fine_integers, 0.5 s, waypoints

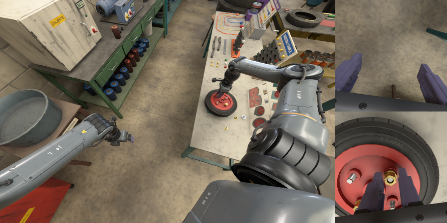R 283 -717 97, 0 0 -100, 56 -83 0, 27. L 501 16 160, 0 -4 -100, -71 -71 3, 94. Base. Camera 205 -47 818, 33 -34 -88, -72 -69 0
28317,-71747,9705,-29999,-9229,37,2701,50082,1619,16029,28707,-11876,228,9400,0,0,0

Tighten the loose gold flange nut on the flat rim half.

28284,-71728,9692,-29997,-9214,49,1,50057,1620,16024,28706,-11876,227,9400,3,-5,2
